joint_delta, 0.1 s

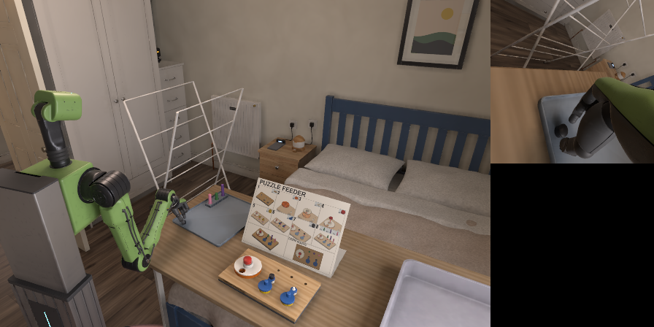R joints 3 1 122 -85 -25, 477 -180 34, 10 -28 -96, 94 34 0, 15, tips 15 26 125, 15 68 126, 6 43 74, -10 40 67. Torso joints 696. Base. Camera -710 -938 995, 85 31 -44, 33 -94 -2

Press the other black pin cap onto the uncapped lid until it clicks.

R490495486525498500t500500499i500500500m500500500r500499499 B500500500
